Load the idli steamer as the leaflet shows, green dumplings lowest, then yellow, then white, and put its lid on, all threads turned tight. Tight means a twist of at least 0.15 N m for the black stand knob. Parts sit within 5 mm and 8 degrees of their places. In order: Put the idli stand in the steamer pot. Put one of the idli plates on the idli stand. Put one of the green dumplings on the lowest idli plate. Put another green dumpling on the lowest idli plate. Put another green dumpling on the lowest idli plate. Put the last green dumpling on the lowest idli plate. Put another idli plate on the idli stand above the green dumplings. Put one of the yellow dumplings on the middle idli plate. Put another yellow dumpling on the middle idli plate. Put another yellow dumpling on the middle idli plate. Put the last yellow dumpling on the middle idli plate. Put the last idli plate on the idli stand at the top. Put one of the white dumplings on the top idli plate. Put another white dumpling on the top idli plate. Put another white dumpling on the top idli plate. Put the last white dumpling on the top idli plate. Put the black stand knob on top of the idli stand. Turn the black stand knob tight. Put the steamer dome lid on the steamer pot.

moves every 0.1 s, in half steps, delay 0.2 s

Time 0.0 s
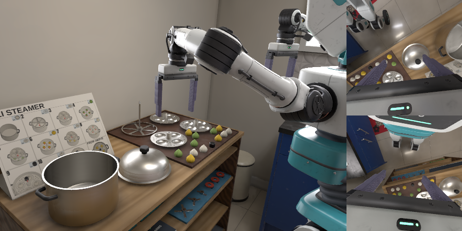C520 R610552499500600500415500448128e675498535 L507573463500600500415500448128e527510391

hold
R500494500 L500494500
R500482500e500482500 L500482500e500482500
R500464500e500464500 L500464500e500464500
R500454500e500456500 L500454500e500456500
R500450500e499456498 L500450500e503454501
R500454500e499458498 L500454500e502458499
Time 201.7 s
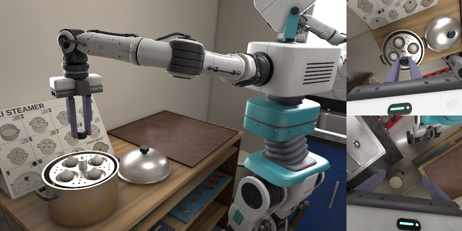C520 R653543583500600500402500479128e718510567 L436579417500600500575500566029e508516396

hold
L500504500
L498524501
L499546503
L499552503
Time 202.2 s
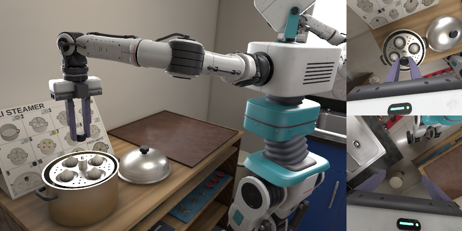C520 R653543583500600500402500479128e718510567 L436581417500600500575500566029e508516396

L498546501
L500526500
hold
hold
L500500500
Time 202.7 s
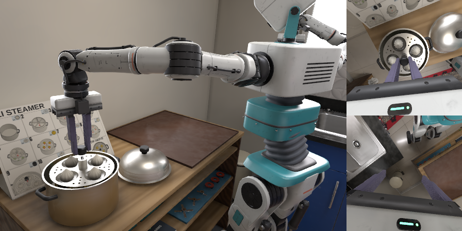C520 R653543583500600500402500479128e718510567 L436591417500600500575500566029e508517397

L500502500
L500508500
L500514500
L500516500
L499516498
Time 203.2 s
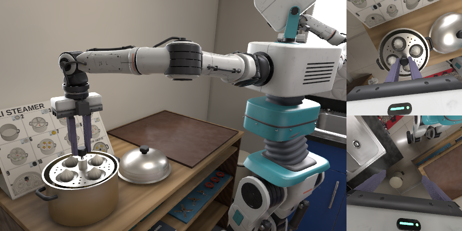C520 R653543583500600500402500479128e718510567 L436593417500600500575500566029e508517397

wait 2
L498504501
hold
L498504501500504500500
L498504501500528500500
L498504501500556500500
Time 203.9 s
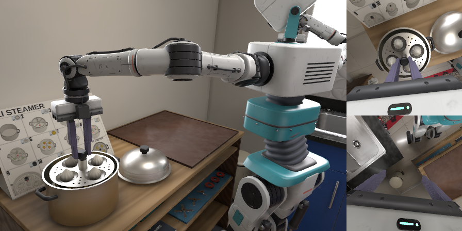C520 R653543583500600500402500479128e718510567 L436595417500600500577500563029e507518397

L498504501500582500500
L498504501500600500500
L498504501500608500500
L498504501500610500500
L498504501500610500500e499512498
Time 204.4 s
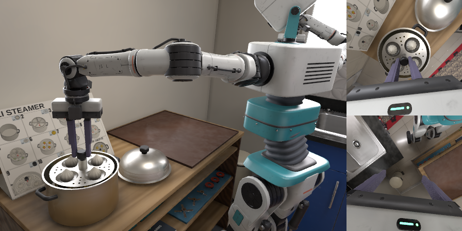C520 R654543583500600500402500479128e718510567 L436595417500600500600500493029e508518397

L498504501500610500500
L496504501500610500500
L496504501500610500500
L496504501500610500500
L496504501500610500500
